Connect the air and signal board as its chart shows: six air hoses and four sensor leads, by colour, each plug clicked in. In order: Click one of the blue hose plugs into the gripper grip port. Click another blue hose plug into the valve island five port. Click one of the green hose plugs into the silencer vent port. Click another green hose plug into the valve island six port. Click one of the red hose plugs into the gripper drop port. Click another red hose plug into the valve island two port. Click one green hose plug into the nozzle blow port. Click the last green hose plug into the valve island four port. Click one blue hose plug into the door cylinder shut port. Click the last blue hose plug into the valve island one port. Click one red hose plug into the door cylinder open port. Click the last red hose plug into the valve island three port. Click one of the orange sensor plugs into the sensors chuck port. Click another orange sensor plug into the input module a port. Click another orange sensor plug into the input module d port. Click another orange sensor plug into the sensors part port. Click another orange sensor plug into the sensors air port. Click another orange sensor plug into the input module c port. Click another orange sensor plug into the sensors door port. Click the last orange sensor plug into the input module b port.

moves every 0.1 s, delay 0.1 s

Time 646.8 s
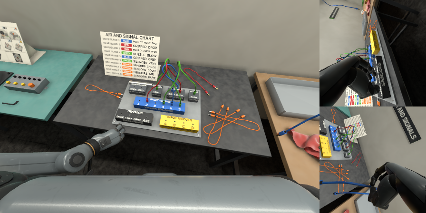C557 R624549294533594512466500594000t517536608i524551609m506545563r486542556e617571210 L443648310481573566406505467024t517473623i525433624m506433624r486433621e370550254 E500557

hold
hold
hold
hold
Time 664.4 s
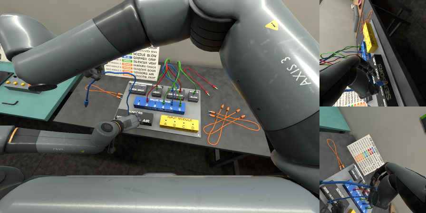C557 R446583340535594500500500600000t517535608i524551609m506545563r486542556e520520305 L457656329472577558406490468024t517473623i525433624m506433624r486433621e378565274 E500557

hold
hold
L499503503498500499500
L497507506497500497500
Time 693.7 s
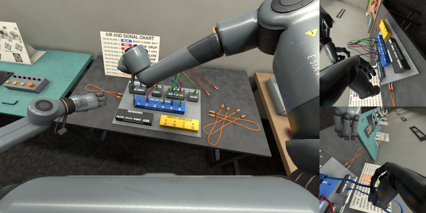C557 R467609370523584549410500543000t517536608i524551609m506545563r486542556e558529315 L423628342490577563404508475029t517476624i526431624m506430625r485430621e370560234 E500557

R503504498501494500500 L504487509500501501500
R501502498 L502493504
hold
hold
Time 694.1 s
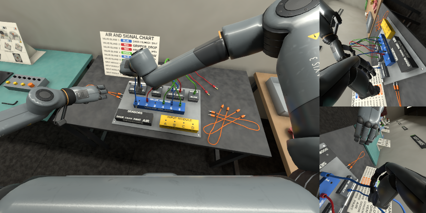C557 R468611369519583552406500534000t517536608i524551609m506545563r486542556e560530315 L424623347489577563403505476029t517476624i526431624m506430625r485430621e369554241 E500557

R500500500
hold
hold
hold
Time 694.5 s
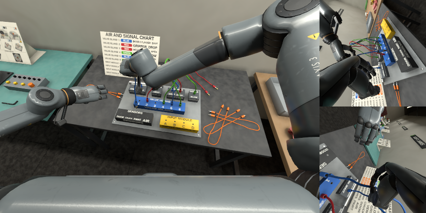C557 R468611369519583552406500534000t517536608i524551609m506545563r486542556e561530315 L424623347489577563403505476029t517476624i526431624m506430625r485430621e369554241 E500557

R501499499
hold
hold
hold
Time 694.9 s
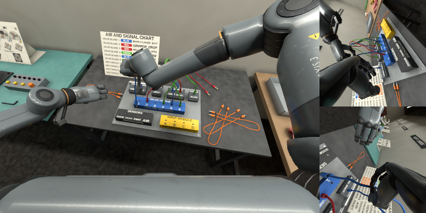C557 R469611369519583552406500534000t517536608i524551609m506545563r486542556e561530315 L424623347489577563403505476029t517476624i526431624m506430625r485430621e369554241 E500557

hold
hold
hold
hold
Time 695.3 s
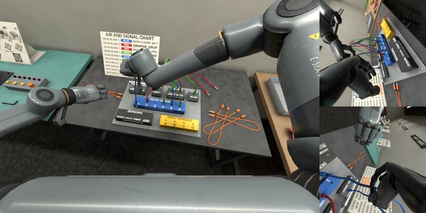C557 R469611369519583552406500534000t517536608i524551609m506545563r486542556e561530315 L424623347489577563403505476029t517476624i526431624m506430625r485430621e369554240 E500557

hold
hold
hold
hold
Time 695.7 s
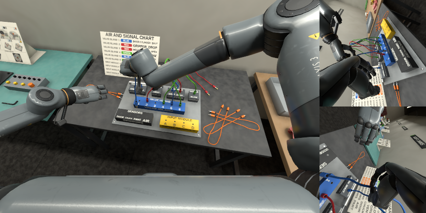C557 R469611369519583552406500534000t517536608i524551609m506545563r486542556e561530315 L424623347489577563403505476029t517476624i526431624m506430625r485430621e369554241 E500557

hold
L516501498497500501500t500497500m500502500r500502500e499488515
L531501497493500502500t500496499m500501499e501480531
L537500497492501502500t500498500i500499501m500501500r500500501e502485533
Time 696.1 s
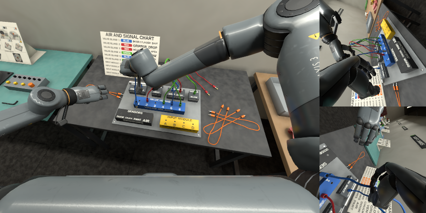C557 R469611369519583552406500534000t517536608i524551609m506545563r486542556e561530316 L427623347488578561403505476028t517476624i526431624m506431625r485431621e370552243 E500557

R502501501 L539502496491501501500t500497499m500501500r500501500e502502528
R501500500e501502500 L540502495490500501500t501490497i500504499m500503499e504516527
Re499498500 L543502494490499502500t500499500i500501500m500501500e505527529
R499499499 L545502495490499503500t500503501i500502500e510532533
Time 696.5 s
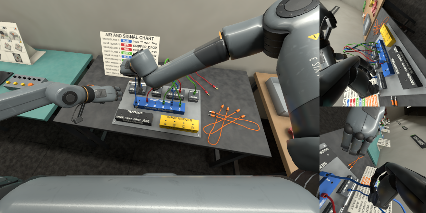C557 R469611369519583552406500534000t517536608i524551609m506545563r486542556e561531315 L443624344486585551403499476023t517471623i526431625m506432624r486432621e370552256 E500557

L544504497490500503500e513533534
L539507500492500502500e516530532
L530513504494500501500
L521518508
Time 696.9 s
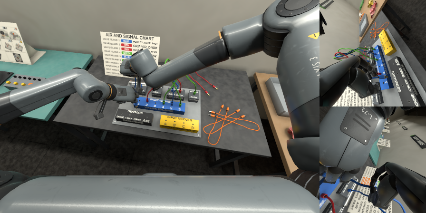C557 R469611369519583552406500534000t517536608i524551609m506545563r486542556e560530315 L461627342482590539403491476024t517473624i525432625m506433624r486432621e376566271 E500557

L512519508499500500500
L507516507
L503509504
hold
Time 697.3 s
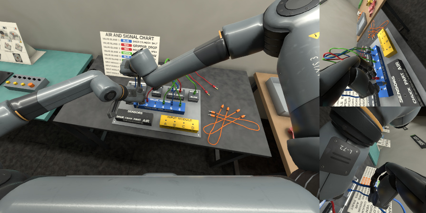C557 R469611369519583552406500534000t517536608i524551609m506545563r486542556e561530315 L468635346482591536403490476024t517474624i525433625m506433624r486432621e382574277 E500557

L500500500
hold
hold
hold
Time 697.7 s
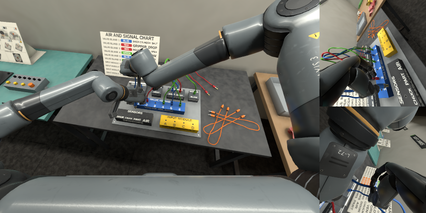C557 R469611369519583552406500534000t517536608i524551609m506545563r486542556e561530315 L468635346482591536403490477024t517474624i525433625m506433624r486432621e382575277 E500557

hold
hold
hold
hold
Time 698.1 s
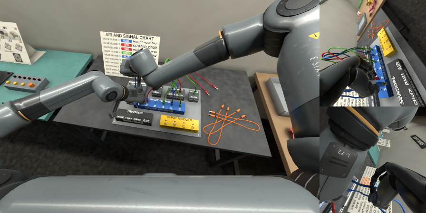C557 R469611369519583552406500534000t517536608i524551609m506545563r486542556e561530315 L468635346482591536403490477024t517474624i525433625m506433624r486432621e382575277 E500557

hold
hold
hold
hold
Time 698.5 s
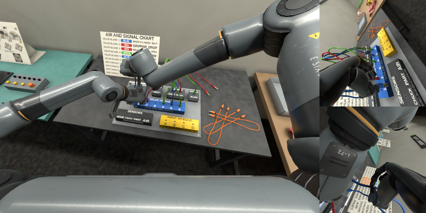C557 R469611369519583552406500534000t517536608i524551609m506545563r486542556e561530315 L468635346482591536403490477024t517474624i525433625m506433624r486432621e382575277 E500557

hold
hold
hold
hold
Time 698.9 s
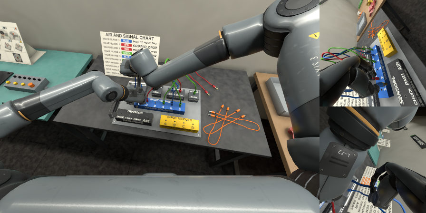C557 R469611369519583552406500534000t517536608i524551609m506545563r486542556e561530315 L468635346482591536403490477024t517474624i525433625m506433624r486432621e382575277 E500557

hold
hold
L499505502
L497510505500500499500
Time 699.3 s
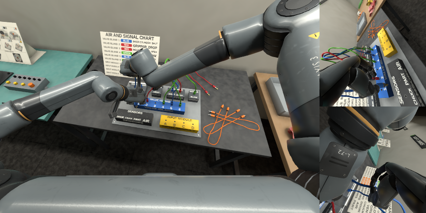C557 R469611369519583552406500534000t517536608i524551609m506545563r486542556e561530315 L468635346482591536403490477024t517474624i525433625m506433624r486432621e382575277 E500557

L496512506
L496511505499500499500
L497509504
L498507503
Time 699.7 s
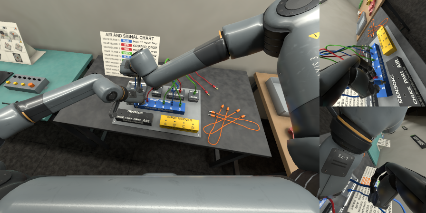C557 R469611369519583552406500534000t517536608i524551609m506545563r486542556e561530315 L467640348483592536403491477024t517474624i525433625m506433624r486432621e383577277 E500557

L499504502
hold
hold
hold
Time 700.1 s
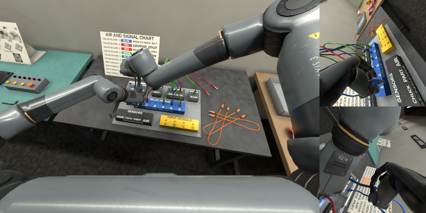C557 R469611369519583552406500534000t517536608i524551609m506545563r486542556e561530315 L466642349483592536403491477024t517474624i525433625m506433624r486432621e383577277 E500557

hold
hold
hold
Lt500495500i500505500m500504500r500504500
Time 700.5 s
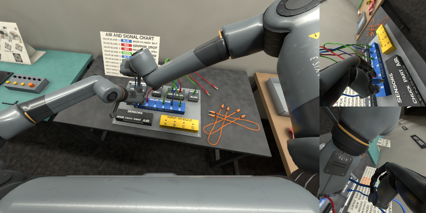C557 R469611369519583552406500534000t517536608i524551609m506545563r486542556e561530315 L466642349483592536403491477024t517474624i525433625m506433624r486432621e383577277 E500557

Lt500494500m500505500r500505500
Li499505500m500505500
Lt500495500i499505500m500505500r500505500
Lt500495500i499505500m500505500r500505500
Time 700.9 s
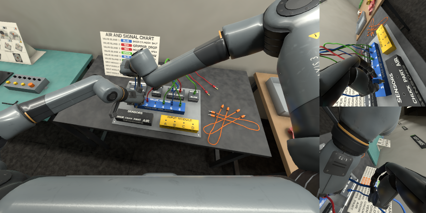C557 R469611369519583552406500534000t517536608i524551609m506545563r486542556e561530315 L466642349483592536403491477015t517469624i525437625m506437625r486437621e383577277 E500557

Lt500495500i499506500m500505500
Lt500500499i499506500m500500499r500505500
Li499506499r500505500
Lt501486496i500506498m500505498r501507500
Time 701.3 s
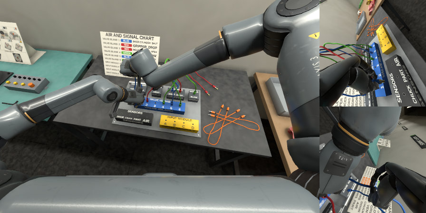C557 R469611369519583552406500534000t517536608i524551609m506545563r486542556e561530315 L466642349483592536403491477009t517467624i524443625m506440625r486442621e383577277 E500557

Lt503471489i499512494m500509497
Lt504469488i499512494m500510497r500503500
Lt503474489m500512495
Lt502484493i499509496m500507497
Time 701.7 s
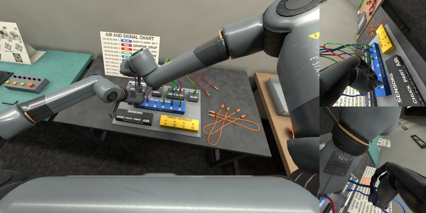C557 R469611369519583552406500534000t517536608i524551609m506545563r486542556e561530315 L466642349483592536403491477000t517457621i524448623m506441625r487448621e383577277 E500557

Lt502489496i499509497
Lt501507503i500498501m500497502r500501500
Lt501503503i500502501m500501502r500504500
Lt501501502i500503501m500502502
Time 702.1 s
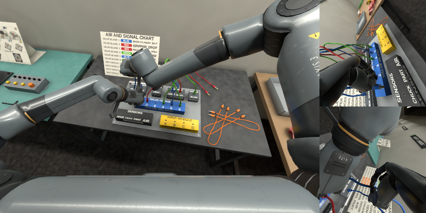C557 R469611369519583552406500534000t517536608i524551609m506545563r486542556e561530315 L466642349483592536403491477000t516456622i524446624m506446623r487449621e383577277 E500557

Lt500497501i500505500m500504501
Lt500495500i499506499m500505500
Lt501493498m500502499
Lt503479491i499514494m500507496
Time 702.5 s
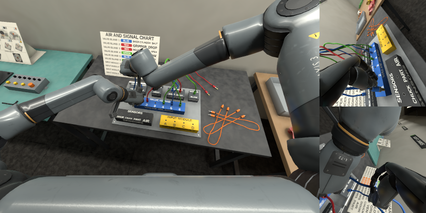C557 R469611369519583552406500534000t517536608i524551609m506545563r486542556e561530315 L466642349483592536403491477000t516459625i524447626m506448625r487452621e383577277 E500557

Lt505465482i498522490m500510494
Lt507460477i498525487m500512493
Lt507462479m500512494
hold
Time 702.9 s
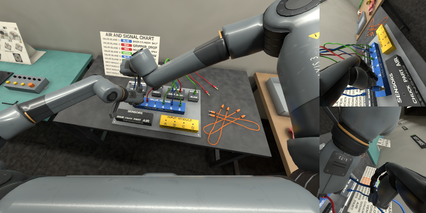C557 R469611369519583552406500534000t517536608i524551609m506545563r486542556e561530315 L466642349483592536403491477000t515455623i524450625m506449625r487452621e383577277 E500557

hold
Li498524488m500513493
hold
hold
hold
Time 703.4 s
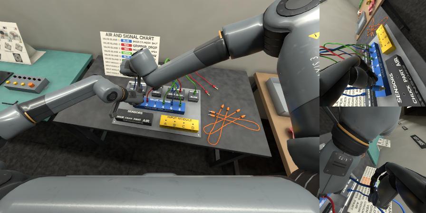C557 R469611369519583552406500534000t517536608i524551609m506545563r486542556e561530315 L466642349483592536403491477000t514453623i524450625m506448625r487452621e383577277 E500557

Lt508465479
hold
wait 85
L503490495t508468482i498520490m500511494r500499500
L506480491500500501500t505487493i500507497m500501497r499491501
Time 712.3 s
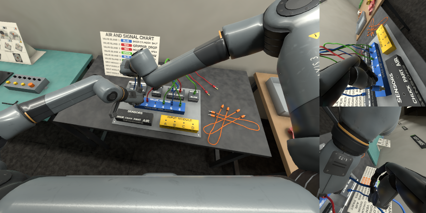C557 R469611369519583552406500534000t517536608i524551609m506545563r486542556e561530315 L466642349483592536403491477000t514453623i524450625m506448625r487452621e383577277 E500557

L506478490t503513500i501489500m500489499r499484501
L505482491501500501500t503518500i502483500m500485500r498481500
L504488494t501521501m500488500
L502494496t500515501i501488500m500490500r499492499
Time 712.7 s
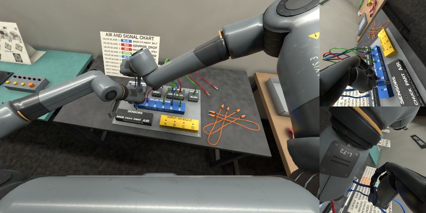C557 R469611369519583552406500534000t517536608i524551609m506545563r486542556e560530315 L468634346482591536403490477003t517461622i524442625m506440624r486438622e382574277 E500557

L501499499m500495500
L500502501
hold
L500501500
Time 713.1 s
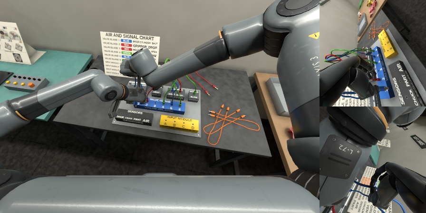C557 R469611369519583552406500534000t517536608i524551609m506545563r486542556e561530315 L469632345482591537403490477028t517476623i526431625m506431624r485431621e382574277 E500557

hold
hold
hold
hold
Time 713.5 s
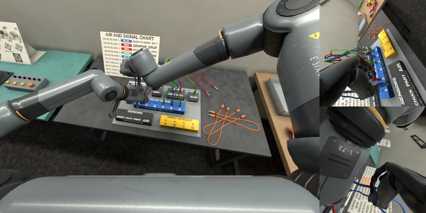C557 R469611369519583552406500534000t517536608i524551609m506545563r486542556e561530315 L469633345482591536403490477029t517476623i526430625m506430625r485431621e382574277 E500557

hold
hold
hold
hold
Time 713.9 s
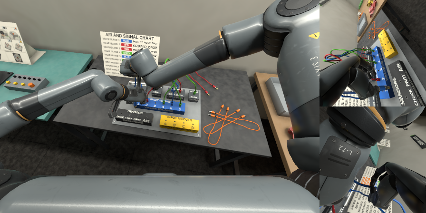C557 R469611369519583552406500534000t517536608i524551609m506545563r486542556e561530315 L469633345482591536403490477029t517476623i526430625m506430625r485431621e382574277 E500557

hold
hold
hold
hold
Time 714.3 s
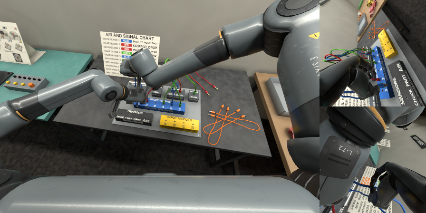C557 R469611369519583552406500534000t517536608i524551609m506545563r486542556e561530315 L469633345482591536403490477029t517476623i526430625m506430625r485431621e382574277 E500557

hold
hold
hold
hold
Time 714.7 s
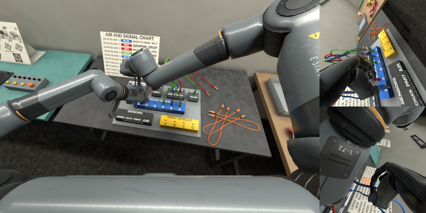C557 R469611369519583552406500534000t517536608i524551609m506545563r486542556e561530315 L469633345482591536403490477029t517476623i526430625m506430625r485431621e382574277 E500557

hold
hold
hold
hold
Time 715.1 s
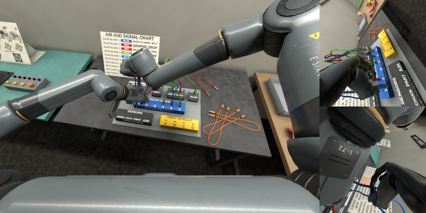C557 R469611369519583552406500534000t517536608i524551609m506545563r486542556e561530315 L469633345482591536403490477029t517476623i526430625m506430625r485431621e382574277 E500557

hold
hold
hold
hold
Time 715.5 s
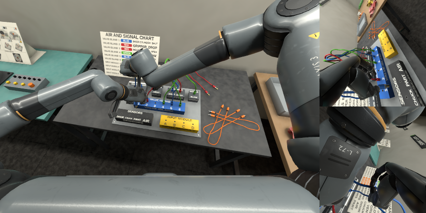C557 R469611369519583552406500534000t517536608i524551609m506545563r486542556e561530315 L469633345482591536403490477029t517476623i526430625m506430625r485431621e382574277 E500557

hold
hold
hold
hold
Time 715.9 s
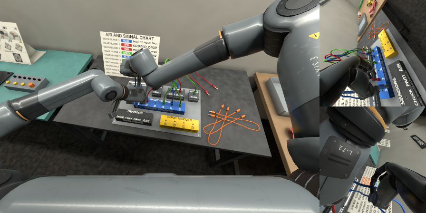C557 R469611369519583552406500534000t517536608i524551609m506545563r486542556e561530315 L469633345482591536403490477029t517476623i526430625m506430625r485431621e382574277 E500557

hold
hold
hold
hold
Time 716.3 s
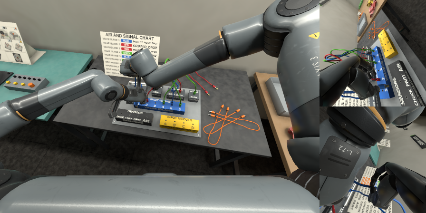C557 R469611369519583552406500534000t517536608i524551609m506545563r486542556e561530315 L469633345482591536403490477029t517476623i526430625m506430625r485431621e382574277 E500557

hold
hold
hold
hold
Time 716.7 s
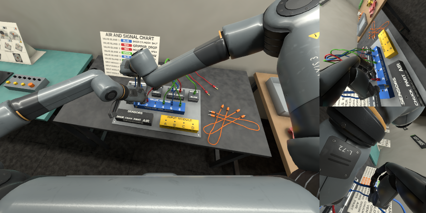C557 R469611369519583552406500534000t517536608i524551609m506545563r486542556e561530315 L469633345482591536403490477029t517476623i526430625m506430625r485431621e382574277 E500557

L498505502500500501500
L497510504
L497512506500500501500
L496512506
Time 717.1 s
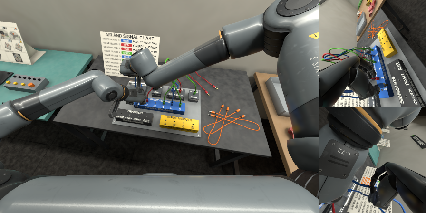C557 R469611369519583552406500534000t517536608i524551609m506545563r486542556e561530315 L468635346481591536403489477029t517476623i526430625m506430625r485431621e382575277 E500557

L496511506
L496511505501501501500
L498509504
L498506503
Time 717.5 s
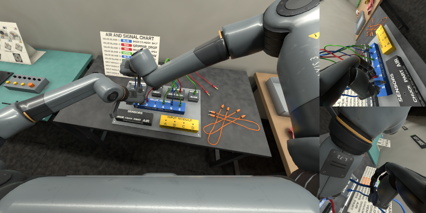C557 R469611369519583552406500534000t517536608i524551609m506545563r486542556e561530315 L466640348480591537403488477029t517476623i526430625m506430625r485431621e383577277 E500557

L499503502
hold
hold
hold
